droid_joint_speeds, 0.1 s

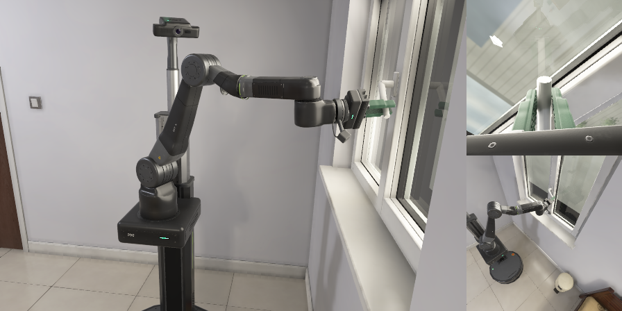R joints -65 36 52 96 33 33, 257 751 1409, -15 98 9, -61 -2 -79, 18. Torso joints 535. Camera 1272 450 1543, -95 -12 -28, -13 99 2

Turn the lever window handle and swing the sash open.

[0.01, -0.01, -0.23, -0.59, 0.09, -0.13, 1.00, 0.000]
